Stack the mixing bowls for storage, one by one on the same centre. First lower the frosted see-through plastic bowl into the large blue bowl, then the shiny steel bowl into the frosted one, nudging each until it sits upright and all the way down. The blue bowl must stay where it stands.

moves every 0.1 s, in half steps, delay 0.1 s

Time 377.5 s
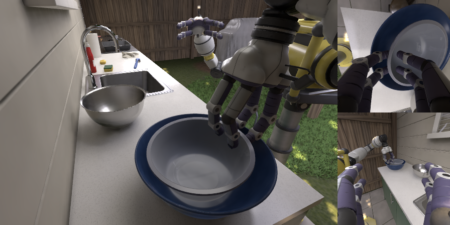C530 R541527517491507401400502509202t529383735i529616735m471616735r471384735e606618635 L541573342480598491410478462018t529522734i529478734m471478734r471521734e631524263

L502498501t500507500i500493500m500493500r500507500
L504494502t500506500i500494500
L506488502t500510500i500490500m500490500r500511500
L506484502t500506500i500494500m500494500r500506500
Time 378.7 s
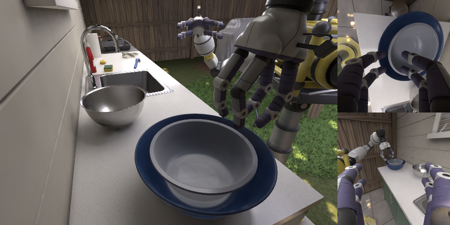C530 R541527517491507401400502509202t529383735i529616735m471616735r471384735e606618635 L546558344480598491410478462049t529538734i529462735m471462734r471537734e631517264

hold
L500500500
L497500501t500495500i500505500m500504500r500495500e493504501
L491500507500502500500
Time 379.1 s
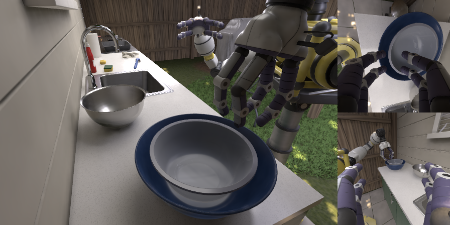C530 R541527517491507401400502509202t529383735i529616735m471616735r471384735e606618635 L546558344480598491410478462049t529538734i529462735m471462734r471537734e631517265

L479500520500504500500t500495500i500505500m500504500
L461496538499506502500t500498500r500498500
L443494555498508504500t500494499i500509498m500509498r500491498
L429494568500510504500t500498499i500503499m500502499r500498499
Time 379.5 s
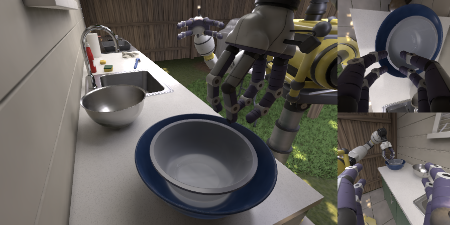C530 R541526517491507401400502509202t529383735i529616735m471616735r471384735e606618635 L540558350480598491409478465038t529532734i529468734m471467734r471532734e627513267

L422496576500512504500t500501500i500499500m500500501r500501500e439438549
L419496577501514507500i500496501r500504501e438448551
L419498577501514509500t500502501e440456551
L419500577503514510500e442460552
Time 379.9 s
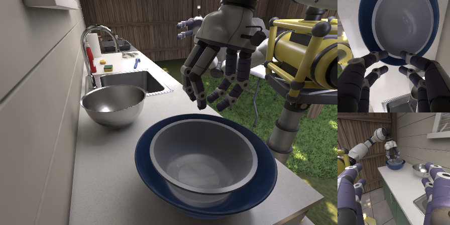C530 R540527517491507401400502509202t529383735i529616735m471616735r471384735e606617635 L524557365478597492407477473036t529531734i529469734m471468735r471531734e614498278

L418502579503514508500e441464554
L417502576503514508500e443470555
L419504577503514510500e442476556
L419506577503512510500e444480557
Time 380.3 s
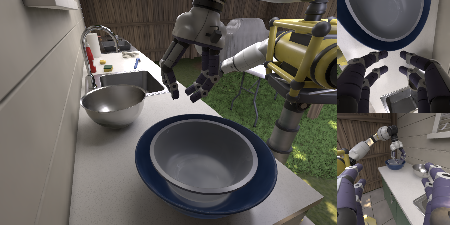C530 R541527517491507401400502509202t529383735i529616735m471616735r471384735e606617635 L507558381475597494405475482037t529532735i529469734m471468735r471531734e601489291

L419506577503512510500e444484559
L417508576501514509500e444490559
L418510575501514509500e445494560
L424510570503512510500e451496556
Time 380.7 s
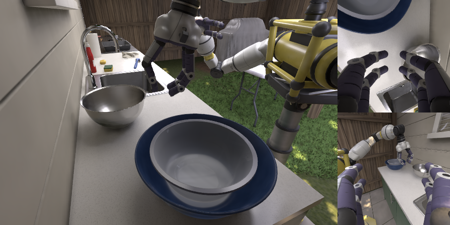C530 R541527517491507401400502509202t529383735i529616735m471616735r471384735e606617635 L490559398472596496405472490037t529532735i529469734m471468735r471532734e587484306

L433510563503510510500e460500546
L453506546503508508500
L472504527501506507500
L485500509
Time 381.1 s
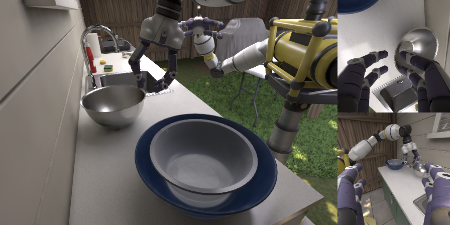C530 R540527517491507401400502509202t529383735i529616735m471616735r471384735e606617635 L478561410470595498405470496037t529532735i529469734m471468735r471532734e577483318

hold
hold
hold
L497508501
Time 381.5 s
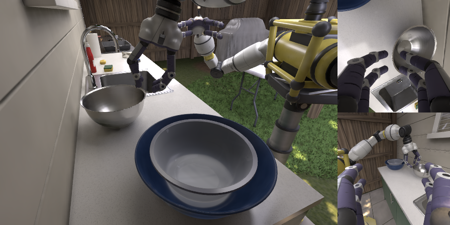C530 R540527517491507401400502509202t529383735i529616735m471616735r471384735e606618635 L477561410467595498405467497037t529532735i529469734m471468735r471532734e577483319

L493520501
L487538499
L483550500e485522500
L481556499e481528499
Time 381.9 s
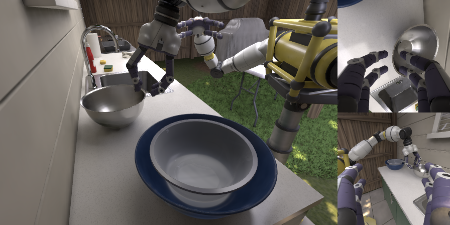C530 R541527517491507401400502509202t529383735i529616735m471616735r471384735e606618635 L475567410468595498405467497037t529532735i529469734m471468735r471532734e576485319

L481556499t500495500i500504501m500506500r500496501
L486544498
L492526499t500495500i500505500m500506500r500495500
L496510500t500499500i500502499m500502499r500498499
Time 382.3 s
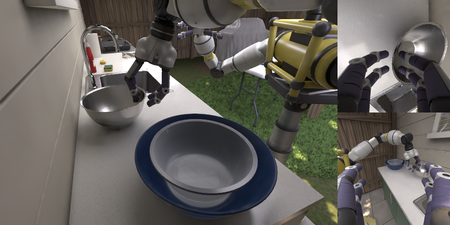C530 R540527517491507401400502509202t529383735i529616735m471616735r471384735e606617635 L471577410468595498405468497030t529527735i529472735m471473735r471528735e572489319

Lt500495498i500508497m500508497r500492497
Lt500498500i500502500m500501500r500497500
Lt500496499i500505499m500505499r500495499
Lt500498501i500501501m500501501r500499501
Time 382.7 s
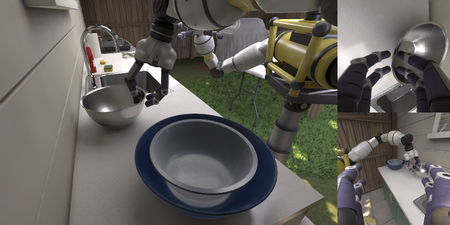C530 R541527517491507401400502509202t529383735i529616735m471616735r471384735e606618635 L471578410467594499406467497021t529523734i529477734m471477734r471523734e572490319

Lt500497501i500503501m500503501r500497501
Lt500497501i500503501m500503501
Lt500495500i500504500m500504500r500496500
Lt500494500i500505500m500505500r500495500
Lt500495500i500505500m500499500r500495500
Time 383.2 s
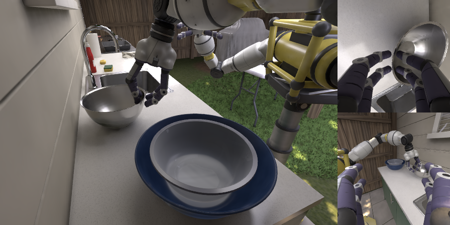C530 R541527517491507401400502509202t529383735i529616735m471616735r471384735e606618635 L471578410467594499406467497013t529519735i529480735m471481735r471520735e572490319

Lt500499500i500505500r500495500
L500502500i500506500m500498500r500500499
Lt500501499i500506499
Li500507499r500501500
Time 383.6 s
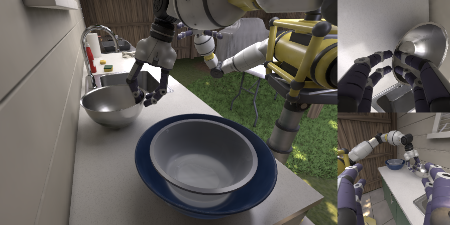C530 R541527517491507401400502509202t529383735i529616735m471616735r471384735e606618635 L471577410467595499406467497007t529517735i529484735m471480735r471516735e572490319

Lt500492497i500508496m500507497r500491497
Lt500483494i500518492m500520492r500478492
Lt500475489i500529485m500530486r500468485
Lt500476489i500534483m500531485r500469485
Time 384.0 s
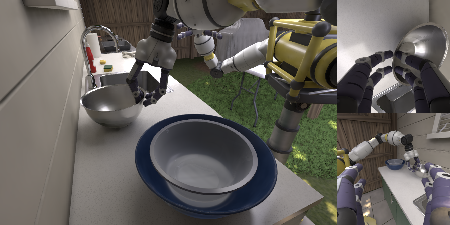C530 R541527517491507401400502509202t529383735i529616735m471616735r471384735e606618635 L471578410468595498405468497005t529516735i529486735m471483734r471515734e572490320

L500496500t500479490i500531484m500529486r500474487
L500488500t501485493i500524488m500521490r500481491
L500476500m500521491r500483492
L500458500i500524489e507490499
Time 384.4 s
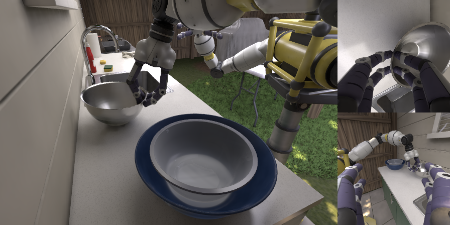C530 R540527517491507401400502509202t529383735i529616735m471616735r471384735e606618635 L471578410468595499405468497001t529513734i529487735m471484733r471511733e572490320

L500438500t500486494e510484502
L500418500t500484493i500527487m500524489r500479490e515474506
L499404502t500482492i500530485m500527487r500476489e515468510
L503396499t500479490i500533483m500530485r500473487e518466509
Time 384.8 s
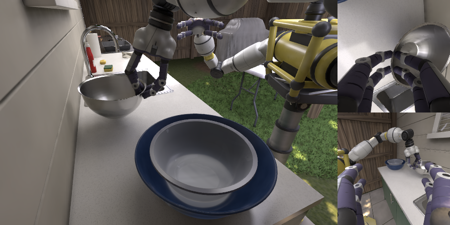C530 R540527517491507401400502509202t529383735i529616735m471616735r471384735e606618635 L471566410468595499405468497001t529513734i529487734m471484733r471512733e573487320

L507402492
L514418486
L518436482t501480490r500474487
L518464482
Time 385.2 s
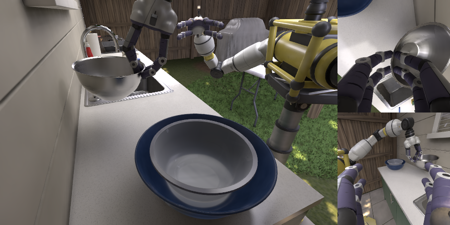C530 R540527517491507401400502509202t529383735i529616735m471616735r471384735e606618635 L473546409469595499405468497000t529513734i529487734m471484733r471511733e577480322

L512482486
L507494492
hold
hold
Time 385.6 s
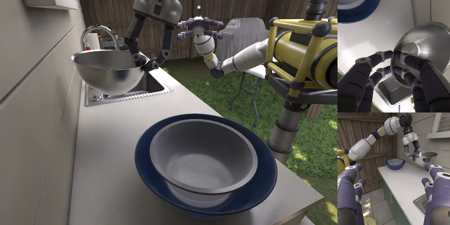C530 R540527517491507401400502509202t529383735i529616735m471616735r471384735e606618635 L476541406468595499405468497000t529513734i529487734m471484733r471511733e581478320

hold
L509498493500498504500e505506487
L520498482500496504500m500531484r500475487
L540498465500494504500
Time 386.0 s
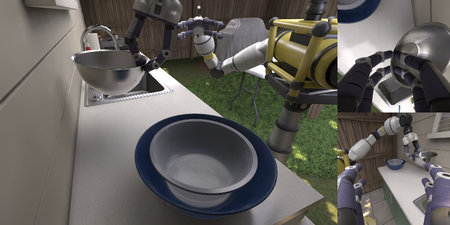C530 R540527517491507401400502509202t529383735i529616735m471616735r471384735e606618635 L476541405468595499405468497000t529513734i529487734m471484733r471511733e581478319

L557496450501492503500
L572496439501490503500e551510434
L580496431499488502500e555516429
L581498429500488500500
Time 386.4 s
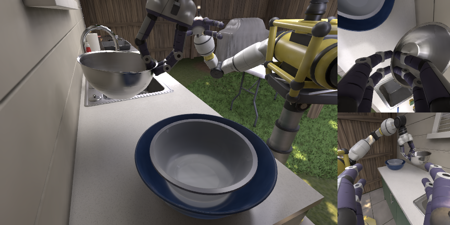C530 R541527517491507401400502509202t529383735i529616735m471616735r471384735e606618635 L487541396466594497406466491000t529513734i529487734m471484733r471511733e589479308

L583498430500488500500
L583498430499488497500e559524440
L583498428499488497500e558528442
L581498429499488497500e558532444
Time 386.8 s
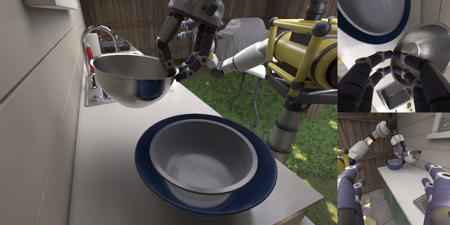C530 R541527517491507401400502509202t529383735i529616735m471616735r471384735e606618635 L504541381465594494408465483000t529513734i529487734m471484733r471511733e603484293

L583498428498488499500e559534446
L585500429498486499500e556542447
L583504430499486497500
L579512428499486497500
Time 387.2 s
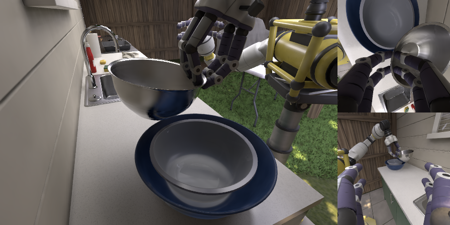C530 R541526517491507401400502509202t529383735i529616735m471616735r471384735e606618635 L521541366465593492410464475000t529513733i529487734m471484733r471511733e616493280

L576518430497484497500t500481491i500534482m500532483r500476488
L569530437497486497500
L558538448498488495500
L546548456498492488500e516554476
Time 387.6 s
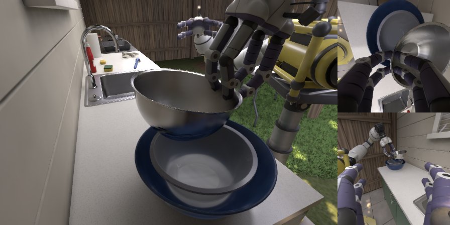C530 R541526517491507401400502509202t529383735i529616735m471616735r471384735e606618635 L537545351467594489413465466000t529513734i529487734m471484733r471511733e628506269

L535554462500496485500
L519562473500498483500
L511562483502500486500
L506548491499500491500
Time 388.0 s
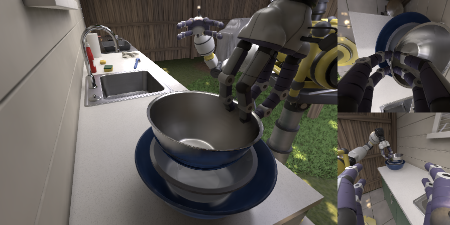C530 R541527517491507401400502509202t529383735i529616735m471616735r471384735e606618635 L545557343475596490411473462000t529513734i529487734m471484733r471511733e632518264

L502534496500500496500
L500516500
L500502500
hold
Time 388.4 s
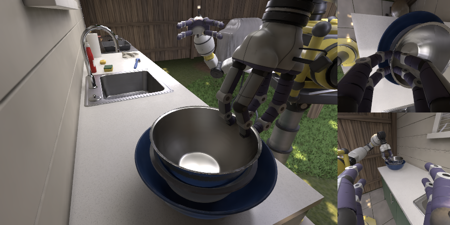C530 R540527517491507401400502509202t529383735i529616735m471616735r471384735e606618635 L546566342481598491410479462000t529513734i529487734m471484733r471511733e632521263

hold
L500506500
L500512500
L500516500t501481491m500533482r500477489
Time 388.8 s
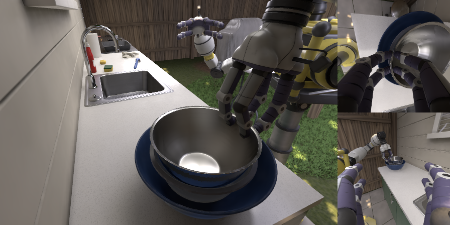C530 R540527517491507401400502509202t529383735i529616735m471616735r471384735e606618635 L546566342481598490410479462000t529513734i529487734m471484733r471511733e632521263

L500516500500500500500t501486493i500526487m500525487r500482492
L502510501t500495498i500509496m500509496r500494497
Lt500501500i500499500m500499500r500501500
Lt500503500i500497500m500497500r500503500
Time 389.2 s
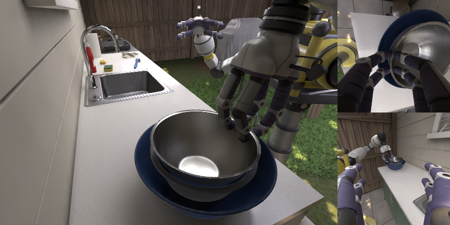C530 R541527517491507401400502509202t529383735i529616735m471616735r471384735e606618635 L546569342482598491410480462000t529513733i529487734m471484733r471511733e632523263

L500502500t500505500i500494500m500495500r500505500
Lt500512500i500486500m500488501r500513501
Lt500510501i500484501m500486502
Li500485501m500486502
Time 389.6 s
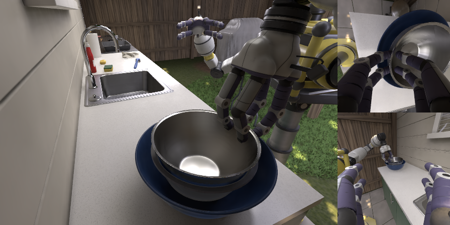C530 R541527517491507401400502509202t529383735i529616735m471616735r471384735e606618635 L546569342481598490410479462011t529520734i529483734m471480733r471517733e632523263

Lt500506501i500484501m500484502r500508501
L504494502t500510500i500480500m500479501r500511501
L507486503t500507500m500483502r500508501
L511476505t500507500i500484500m500483501r500508500
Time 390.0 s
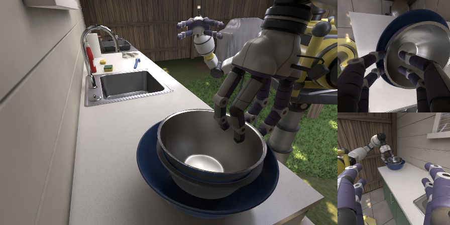C530 R540527517491507401400502509202t529383735i529616735m471616735r471384735e606618635 L546568342480598491410478462039t529531735i529466733m471464733r471530734e633523263

L513466505t500507500i500487500m500485501r500508500
L517452507
L522440509t500508500i500489500m500488500r500509500e494474509
L528430511499500502500t500513500i500486500m500485500r500513500
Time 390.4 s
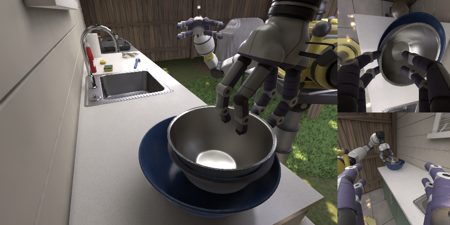C530 R540527517491507401400502509202t529383735i529616735m471616735r471384735e606618635 L549561343480598491410478462065t529540735i529449734m471447734r471540735e633520263

L533424515498500506500t500509500i500490500m500490500r500509500
L540426518494500509500t500517500i500481500m500483499r500517500
L546430521494500510500t500509500i500488500m500492499r500510500
L548442520494500509500t500518500i500477499m500483498r500519500
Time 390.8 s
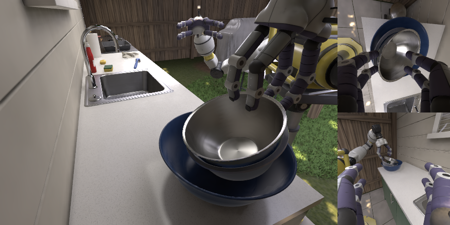C530 R541526517491507401400502509202t529383735i529616735m471616735r471384735e606618635 L555546346475596489411473463091t529554735i529437734m471430734r471553735e634514265

L544456518496500509500t500508500i500488499m500493499r500509500
L533472515497500507500t500517500i500491500m500491500r500518500
L524484510498500506500t500520500i500492501m500492502r500520500
L511492505499500502500m500496501
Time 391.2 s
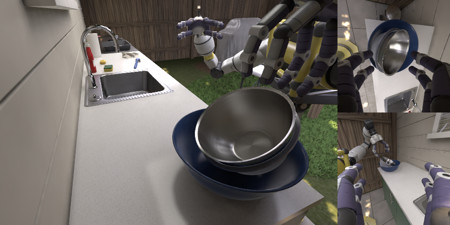C530 R541527517491507401400502509202t529383735i529616735m471616735r471384735e606618635 L564536350466593485414463464127t529571735i529418733m471416733r471570735e637508266

Li500496501
Lm500502500
hold
Lt500489500i500506500m500507501r500495500
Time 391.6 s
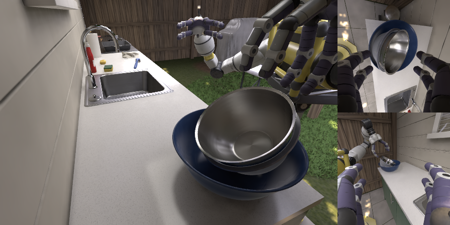C530 R541527517491507401400502509202t529383735i529616735m471616735r471384735e606618635 L565535350465592484415462464150t529588735i529412735m471412734r471587735e638508266

L500500500500500496500t500486500i500512500m500513501r500489500
L498500499501502492500t500489500i500512500m500512500r500489500e505486504
L496500500504504484500i500512500m500511500r500489500e506478507
L496500500507504477500t500498500i500512500m500511500r500489500e505472509
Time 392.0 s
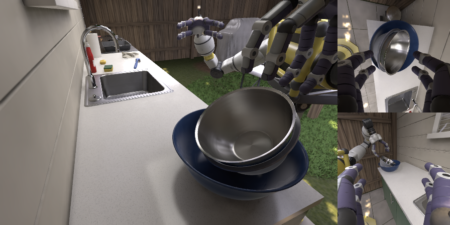C530 R540527517491507401400502509202t529383735i529616735m471616735r471384735e606618635 L565535350468594485413465464128t529575735i529422735m471423735r471578735e638506266

L496502500509506471500t500497500i500512500m500512500r500489500e504468512
L494502500509506471500t500494500i500512500m500512500r500488500e503464514
L494500500509506471500t500492500i500512500m500512500r500488500e500460517
L494502500509506471500t500489500i500512500m500512500r500488500e496460520
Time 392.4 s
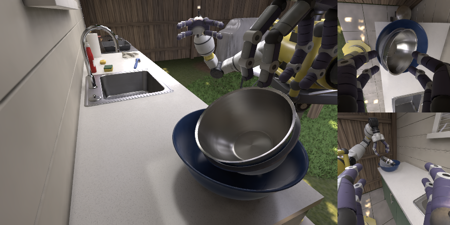C530 R540527517491507401400502509202t529383735i529616735m471616735r471384735e606618635 L565536351487599492407485467110t529571735i529436735m471436735r471565735e638500269

L493504501508506471500t500489500i500512500m500512500r500488500e495456524
L494504500507506473500t500488500i500512500m500512500r500488500e493454527
L494502500507506473500t500488500i500512500m500512500r500487500e491452529
L494502500509506473500t500488500i500512500m500513500r500487500e488452530
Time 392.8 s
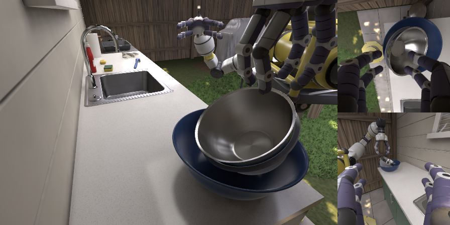C530 R540527517491507401400502509202t529383735i529616735m471616735r471384735e606618635 L565536351510600499405509471081t529557735i529451735m471451735r471550735e637490274

L494504500509506473500t500487500i500512500m500513500r500487500e486452533
L496504500507504477500t500487500i500505500m500506500r500494500e486456533
L497502501504504484500t500487500i500505500m500506500r500494500e491464529
L497502501502502490500t500497499i500505499m500505499r500494499e495470522
